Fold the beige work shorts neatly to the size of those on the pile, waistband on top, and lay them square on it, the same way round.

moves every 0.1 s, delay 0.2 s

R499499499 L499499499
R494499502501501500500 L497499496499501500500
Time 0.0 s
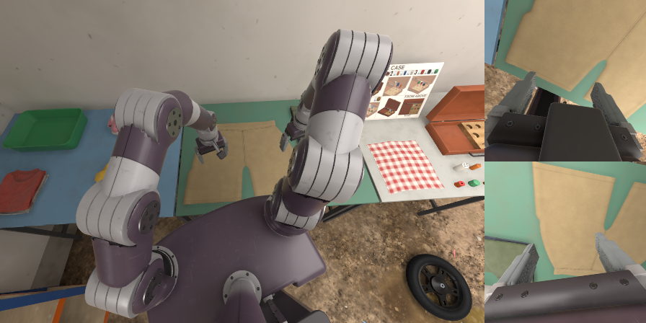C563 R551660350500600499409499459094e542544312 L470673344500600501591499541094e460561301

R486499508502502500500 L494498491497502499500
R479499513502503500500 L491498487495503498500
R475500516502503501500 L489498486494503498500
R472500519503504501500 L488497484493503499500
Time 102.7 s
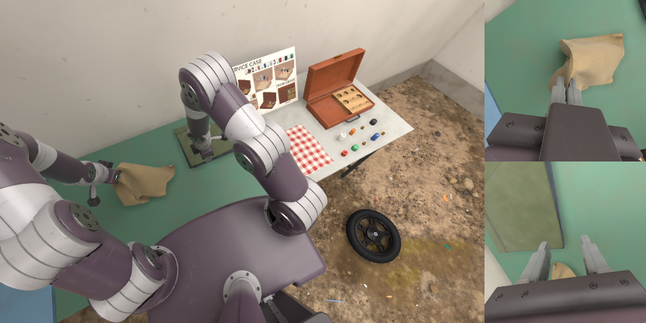C563 R460682349492598515547517413050e485560322 L378666318480591537597523495007e410548277

L510487493502485494500
L509488493502485494500
L509488494502486494500
L509489494501487494500
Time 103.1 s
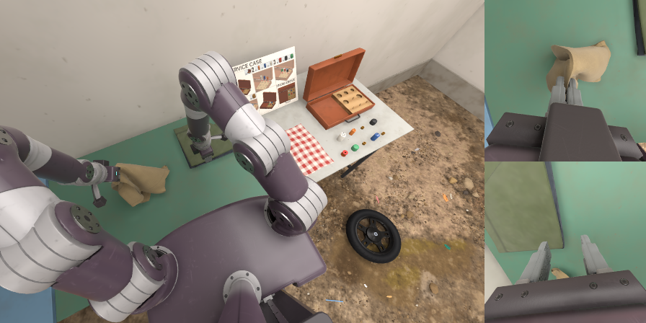C563 R460682349492598516547517413050e485560322 L382660315480592535597514519007e414543274

L508491494501487495500
L507491495502487495500
L507491495502487495500
L507493495501488495500
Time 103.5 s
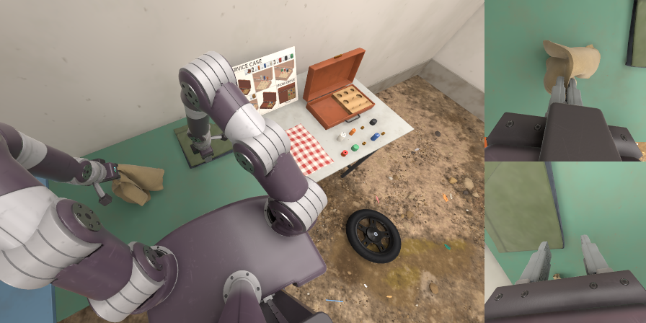C563 R460682349492598515547517413050e485560322 L385656313481593533592505539007e416539272

L506493497501489495500
L506494497502489496500
L505494497502490496500
L505495498501491496500
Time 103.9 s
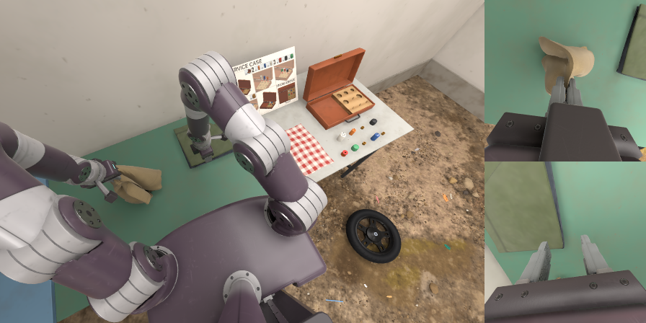C563 R460682349492598515547517413050e485560322 L388653311482593531583497556007e418536270

L504496498501492496500
L503496498501493497500
L502497499500496498500
hold
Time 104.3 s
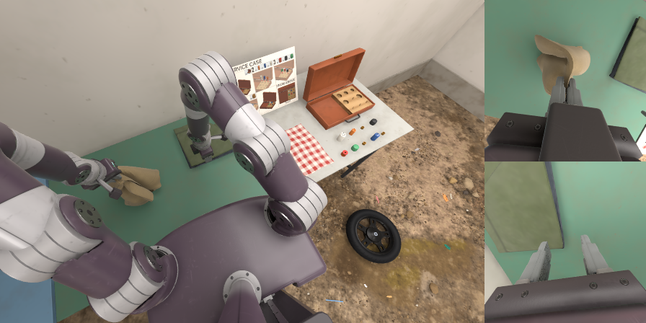C563 R460682349492598516547517413050e485560322 L389652311483594531575492566007e420535269

hold
hold
hold
hold
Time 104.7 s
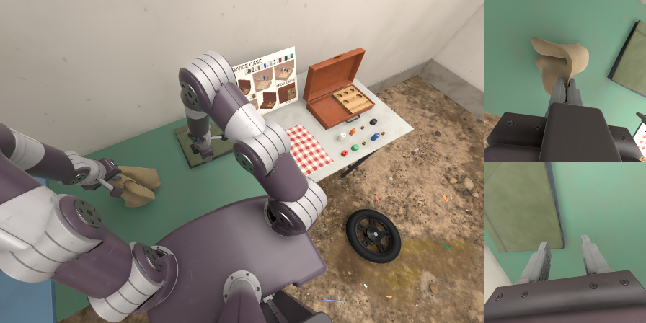C563 R460682349492598516547517413050e485560322 L389652311484594530574491567007e420535269

hold
L502498499500499500500
hold
hold
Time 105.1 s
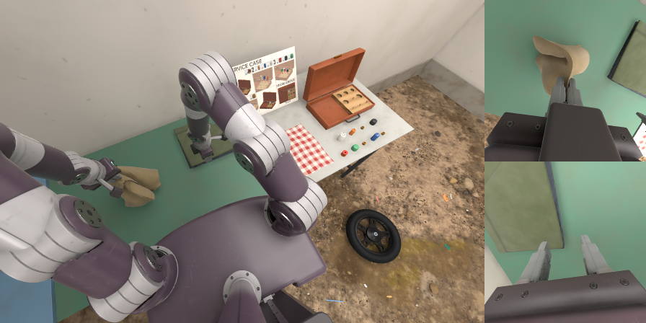C563 R460682349492598516547517413050e485560322 L390652311484594530574491567007e420535269

hold
hold
hold
hold
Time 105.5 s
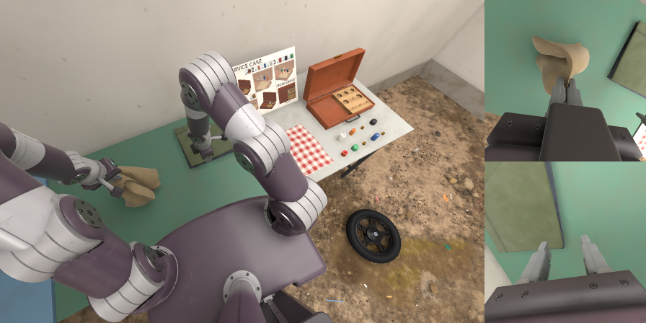C563 R460682349492598516547517413050e485560322 L390652311484594530574491567007e420535269

hold
hold
hold
hold
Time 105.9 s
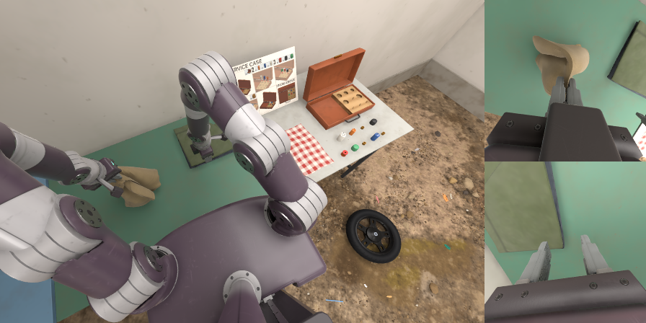C563 R460682349492598516547517413050e485560322 L390652311484594530574491567007e420535269

L501494500500503501500
L501489499500507502500
L501487499500508503500
L502487499499508503500
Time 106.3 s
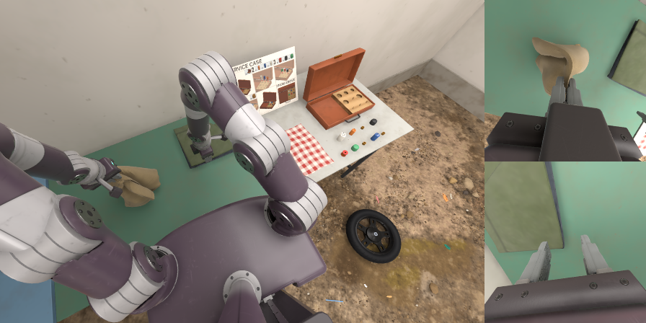C563 R460682349492598515547517413050e485560322 L390650311484594531577493563007e421534268

L502487499499509504500e507496492
L501486499499510504500e509498488
L502488498499510504500e509498489
R501498499500500500500 L502487498499511505500
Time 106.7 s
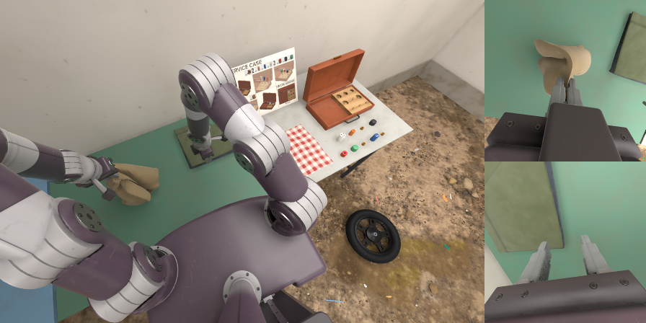C563 R460682349492598515547517413050e485560322 L390645310483593532585498552007e424532264

L502489498499512505500
L502491499499512504500
L502494499498513504500
L501496498498513505500
